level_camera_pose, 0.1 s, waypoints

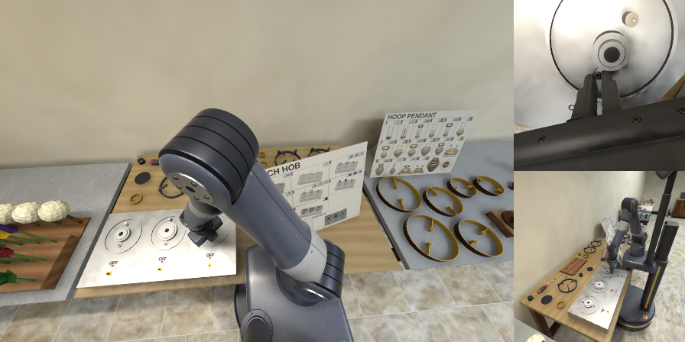R -177 699 191, 0 100 0, 67 0 74, 9. Base. Camera 778, 0 81 59, 100 0 0
R456675298500600500567500574009 B500500500

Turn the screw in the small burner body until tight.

R456675298500600500586500551008 B501500500
